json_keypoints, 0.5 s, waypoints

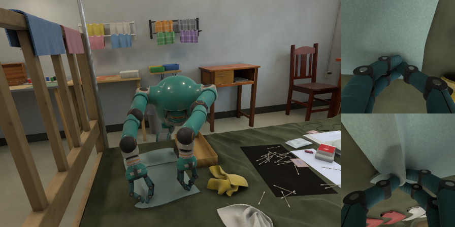R 879 -71 19, 39 31 -87, -38 91 15, 1, tips 0 -6 142, 12 16 143, -12 9 147. L 796 103 26, 5 1 -100, -49 87 -2, 0, tips 0 6 147, 12 -2 148, -12 -2 147. Base. Camera 1486 151 597, -94 -14 -32, -12 99 -6
{"right": {"points": [832.0, -107.7, 123.1, 882.8, -80.3, 17.4, 874.8, -61.1, 20.6], "thumb": [0.0, -5.9, 141.8], "index": [11.5, 16.0, 143.5], "middle": [-11.5, 8.8, 147.3]}, "left": {"points": [789.7, 102.2, 145.6, 791.1, 111.8, 25.6, 800.9, 94.4, 26.0], "thumb": [0.0, 6.3, 146.6], "index": [11.5, -2.3, 147.7], "middle": [-11.5, -2.0, 147.3]}, "base": [0.0, 0.0, 0.000]}

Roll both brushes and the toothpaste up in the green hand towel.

{"right": {"points": [832.0, -107.7, 121.1, 882.6, -79.8, 15.5, 875.0, -61.6, 18.5], "thumb": [0.0, 16.1, 128.8], "index": [11.5, 4.8, 138.4], "middle": [-11.5, -19.2, 133.3]}, "left": {"points": [788.8, 102.0, 145.3, 790.5, 111.7, 25.2, 800.3, 94.3, 25.6], "thumb": [0.0, -7.0, 139.4], "index": [11.5, 5.1, 141.9], "middle": [-11.5, 5.4, 142.0]}, "base": [0.3, -0.1, 0.000]}
